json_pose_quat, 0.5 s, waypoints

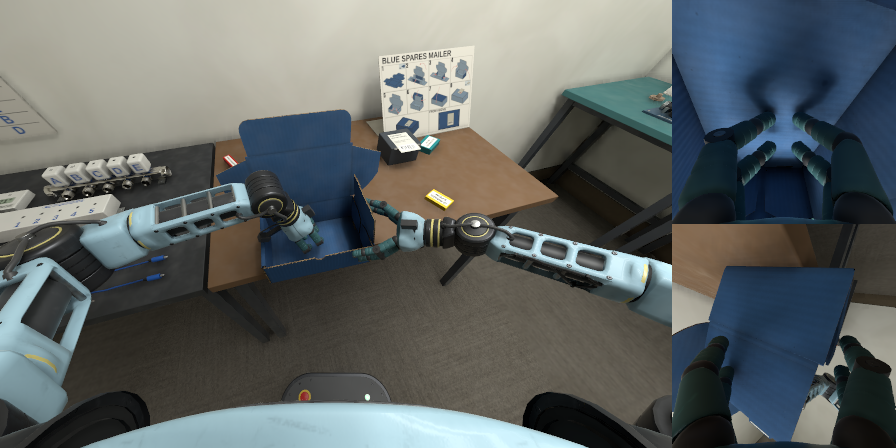R 448 -70 916, 31 89 -34, -93 20 -32, 112, tips 19 -66 131, 19 66 131, -19 66 131, -19 -66 131. L 474 65 846, 21 -29 -93, 90 42 7, 16, tips 19 16 131, 19 -16 131, -19 -17 131, -19 17 131. Base. Head 0 52. Camera 126 -1 1345, 62 0 -78, 0 -100 0
{"right": {"position": [0.448, -0.070, 0.916], "rotation": [0.520, -0.580, 0.576, 0.248], "gripper": 0.112, "thumb": [0.019, -0.066, 0.131], "index": [0.019, 0.066, 0.131], "middle": [-0.019, 0.066, 0.131], "ring": [-0.019, -0.066, 0.131]}, "left": {"position": [0.474, 0.065, 0.846], "rotation": [0.170, 0.532, 0.826, -0.069], "gripper": 0.016, "thumb": [0.019, 0.016, 0.131], "index": [0.019, -0.016, 0.131], "middle": [-0.019, -0.017, 0.131], "ring": [-0.019, 0.017, 0.131]}, "base": [0.000, 0.000, 0.000], "head": [0.002, 0.902]}

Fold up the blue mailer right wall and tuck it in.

{"right": {"position": [0.458, -0.064, 0.903], "rotation": [0.369, -0.670, 0.604, 0.225]}, "left": {"position": [0.473, 0.065, 0.836], "rotation": [0.169, 0.532, 0.827, -0.069], "gripper": 0.038, "index": [0.019, -0.038, 0.135], "middle": [-0.019, -0.016, 0.131], "ring": [-0.019, 0.017, 0.132]}, "head": [0.015, 0.904]}
